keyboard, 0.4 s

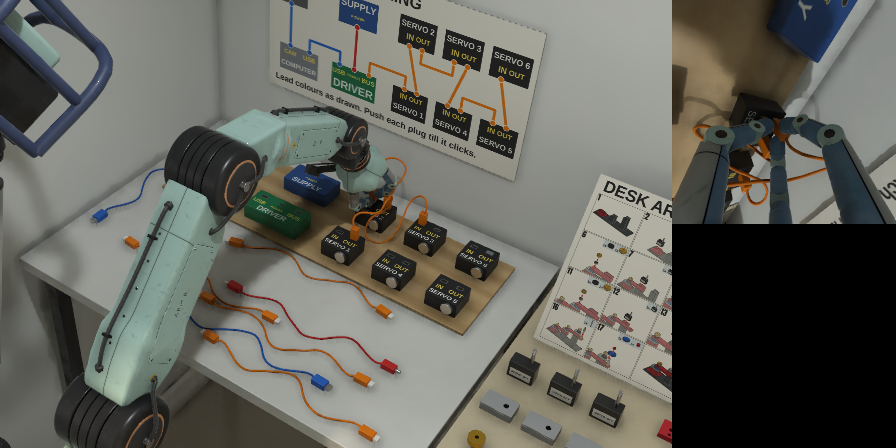R 130 1084 1412, 31 83 47, 47 -56 68, 15, tips 0 -22 146, 13 -5 143, -11 -3 142. Base. Camera 1152, 3 64 77, 100 -5 0

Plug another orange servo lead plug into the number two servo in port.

> f2 z10
